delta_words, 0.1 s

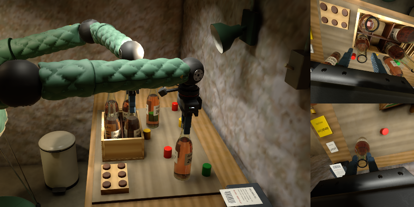R 119 538 928, 0 100 0, -14 0 99, 28. L -76 523 1063, 0 100 0, -14 0 99, 55. Camera 756, 1 43 90, 100 -3 0

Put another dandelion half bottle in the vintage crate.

R right 0 close 28 L right 1 up 27 away 3
